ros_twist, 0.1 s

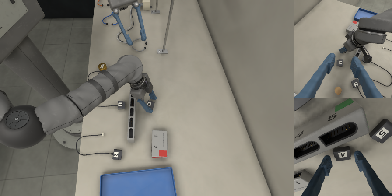R 637 -22 829, 37 0 -93, 1 100 0, 55. L 528 110 1065, 51 -51 -70, -76 -64 -9, 38. Camera 679 -343 1499, -9 45 -89, 96 27 4

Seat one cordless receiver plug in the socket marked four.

right_twist: {linear: {x: 0.002, y: 0.000, z: -0.005}, angular: {x: 0.00, y: 0.00, z: 0.00}}
right_gripper: {position: 0.055}
left_twist: {linear: {x: 0.000, y: 0.000, z: 0.000}, angular: {x: 0.00, y: 0.00, z: 0.00}}
left_gripper: {position: 0.038}
